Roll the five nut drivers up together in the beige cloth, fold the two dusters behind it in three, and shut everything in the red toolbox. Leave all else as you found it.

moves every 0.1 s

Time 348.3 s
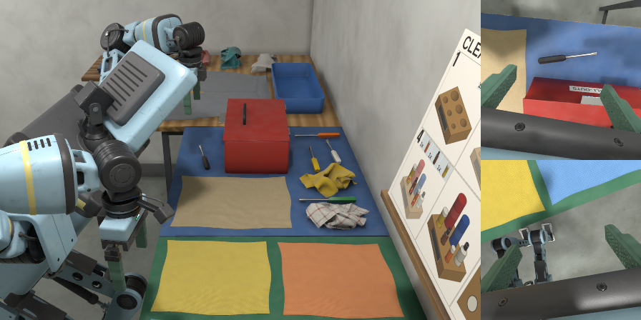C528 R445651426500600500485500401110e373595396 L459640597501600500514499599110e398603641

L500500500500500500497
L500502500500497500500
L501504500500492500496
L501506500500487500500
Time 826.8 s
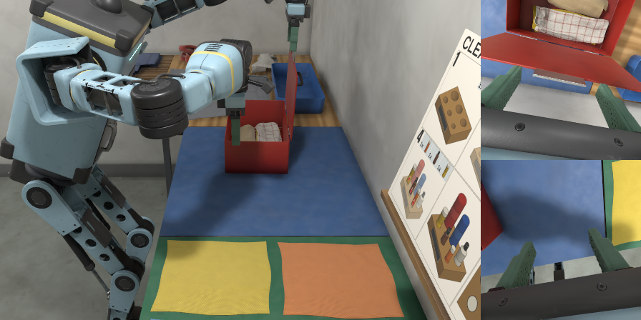C528 R493636529500600500499500400070e458586462 L536599619497600500503500600098e476563658

hold
hold
hold
L500505501
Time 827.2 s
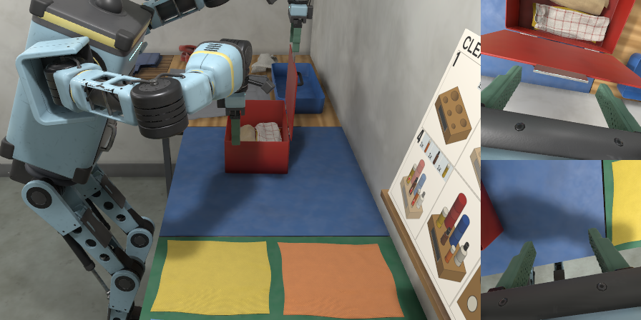C528 R493636529500600500499500400070e458586462 L538599619497600500503500600098e476564657

L501511500
L501515501
L501515501
L501514501
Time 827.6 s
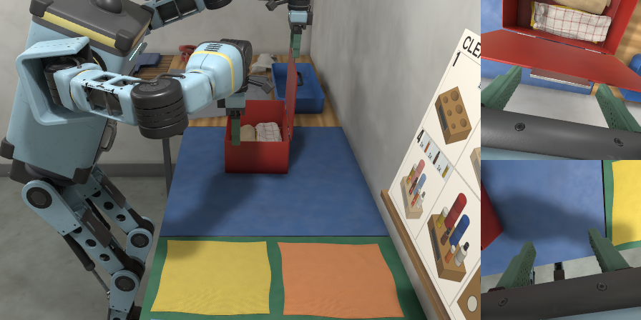C528 R493636529500600500499500400070e458586462 L539605619497600500503500600098e476566659

L500511500
L500506500
hold
hold
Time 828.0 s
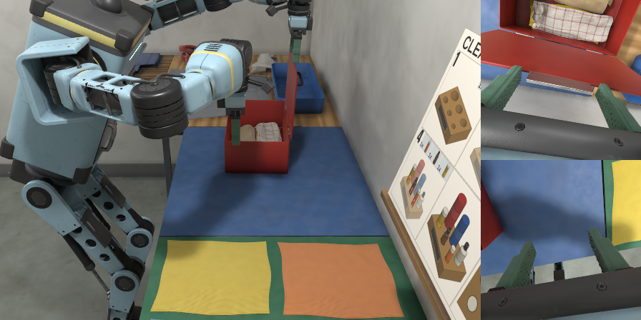C528 R493636529500600500499500400070e458586462 L539608619497600500503500600098e477568660

L500499500500500500462
hold
L500500500
hold
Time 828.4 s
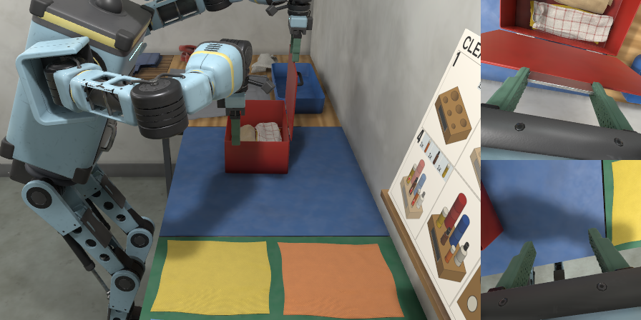C528 R493636529500600500499500400070e458586462 L539607619497600500503500600080e477568659

hold
hold
L496500500
L492500500500500501500
L487500500500500502500
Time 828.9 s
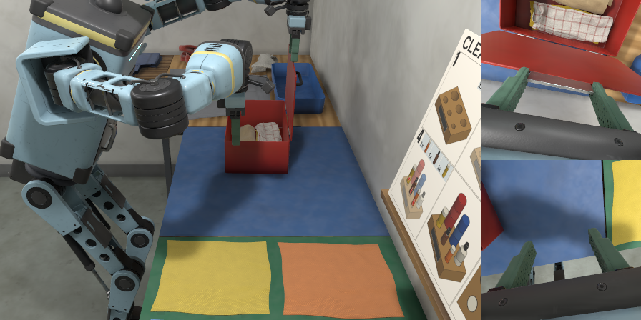C528 R493636529500600500499500400070e458586462 L537607619498600500503500600080e476567661

L483500500500500503500
L480501501
L478502501500500503500
L475503501e494497517
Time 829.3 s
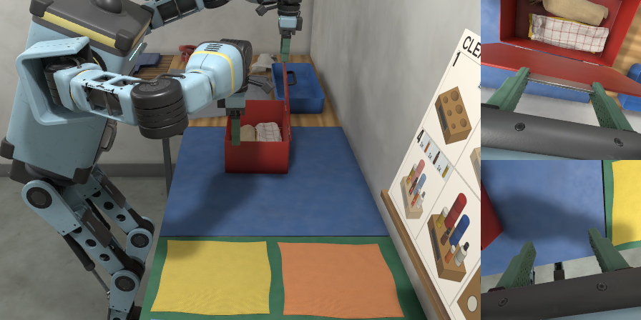C528 R493636529500600500499500400070e458586462 L530608619495600500503500600080e474567668

L473505501500500503500e493498518
L473506501500500503500e494499516
L473507501500500503500
L474508500500500503500
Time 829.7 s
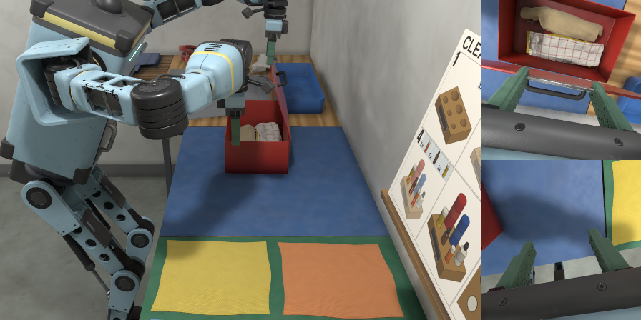C528 R493636529500600500499500400070e458586462 L518611620493600500503500600080e471566676

L474509500500500503500
L475511500
L475512500
L476513500
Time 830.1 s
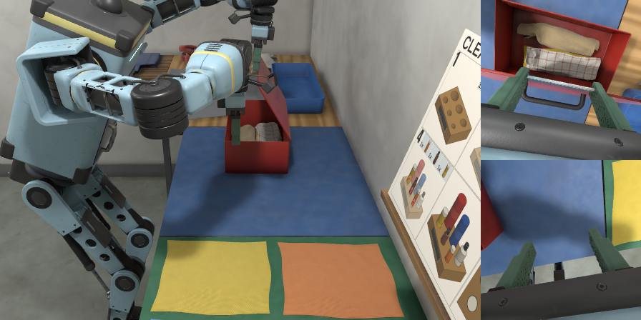C528 R493636529500600500499500400070e458586462 L509615620492600500503500600080e469568682

L477514500
L478516500500500500500e495504511
L478517500e495503510
L480517500500500500500e496505509
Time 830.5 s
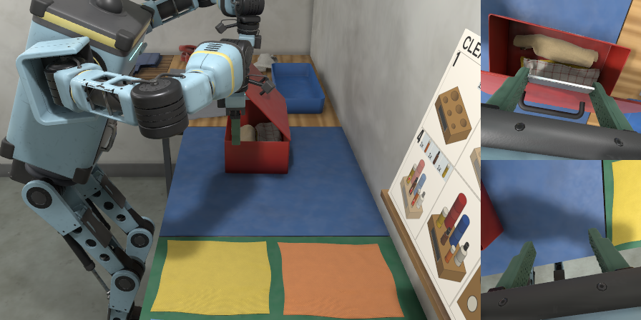C528 R493636529500600500499500400070e458586462 L500622620493600500503500600080e467570688

L482517500e497505507
L484516500500500500500
L486515500
L488513500
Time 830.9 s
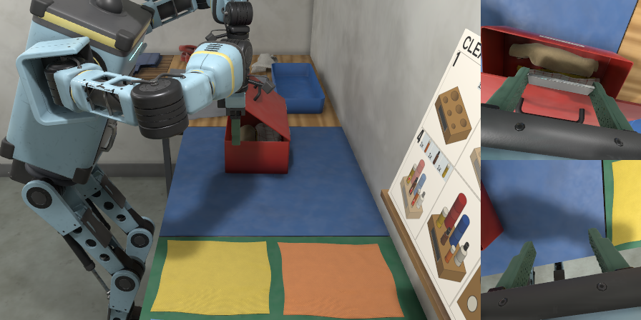C528 R493636529500600500499500400070e458586462 L492630620495600500503500600080e465573691

L491510500500500501500
L494506499
hold
hold
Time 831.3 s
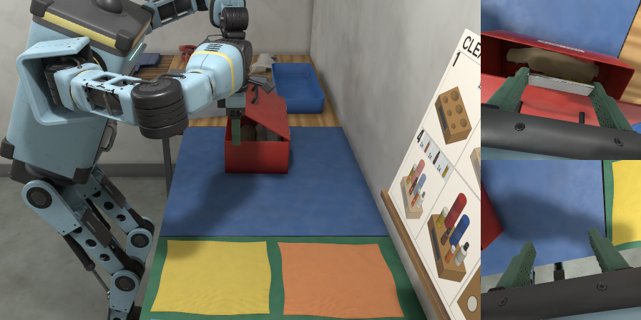C528 R493636529500600500499500400070e458586462 L490633620495600500503500600080e465574692

hold
L497502500
L494507500500500500500
L491513500500500499500
L490516500500500498500
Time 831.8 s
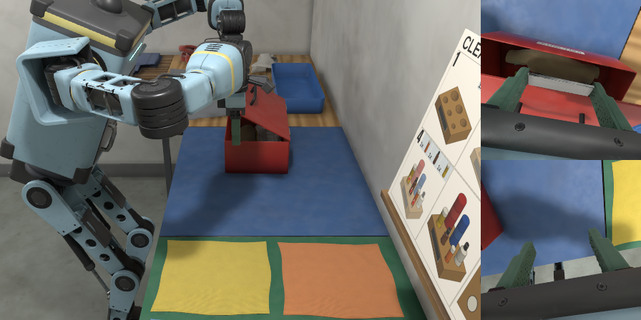C528 R493636529500600500499500400070e458586462 L488637620497600500503500600080e465575693

L490518500500500498500
L490519500499500498500
L491520500499500498500
L491520499500500498500e501506501
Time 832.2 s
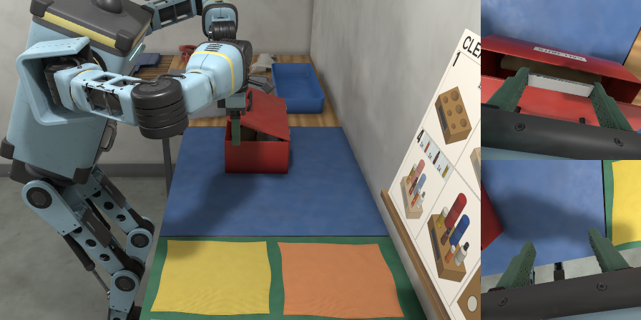C528 R493636529500600500499500400070e458586462 L485644621502600500503500600080e465579694

L493520499500500498500e501506502
L493519499499500497500e501509500
L495518499499500496500e501508500
L495517499499500495500
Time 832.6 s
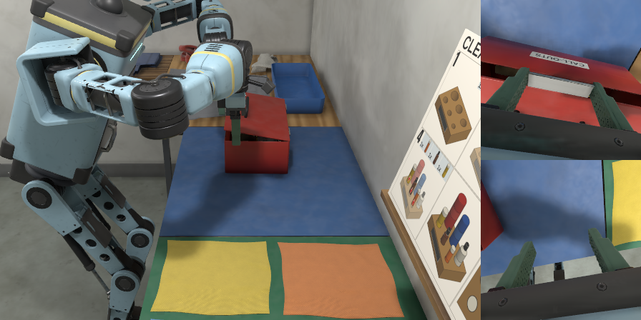C528 R493636529500600500499500400070e458586462 L483654621510599500503500600080e465582694

L496516499500500494500
L497514500500500494500
L498512500500500495500
L498510499500500496500
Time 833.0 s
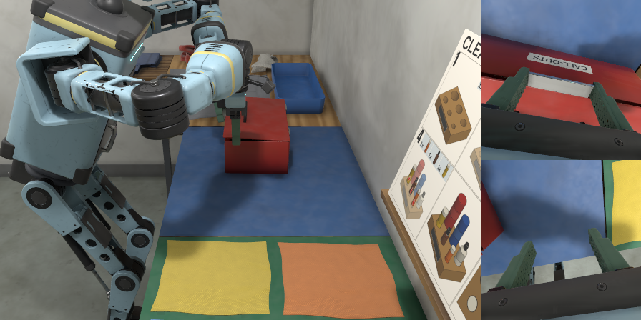C528 R493636529500600500499500400070e458586462 L483660621521598500503500600080e465585695

L498508499500500497500
L498506499
L498504499500500500500
L498503499
